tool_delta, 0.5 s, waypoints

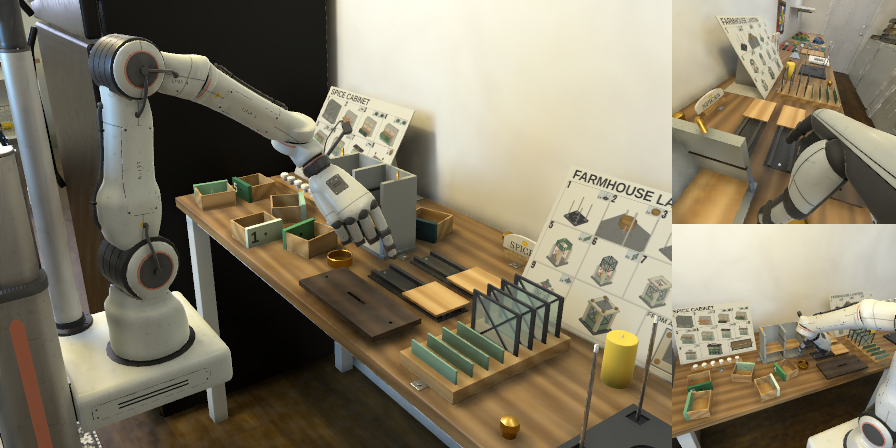R 70 615 1368, 35 90 26, 48 7 -87, 84, tips 21 -5 176, 21 139 178, 9 62 105, -14 57 94, -30 56 85. Base. Camera 694, -1 39 92, 100 2 0

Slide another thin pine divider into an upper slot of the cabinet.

R505705495497490489499t500500500i500500500m500500499r500500500l500500500 B500500500
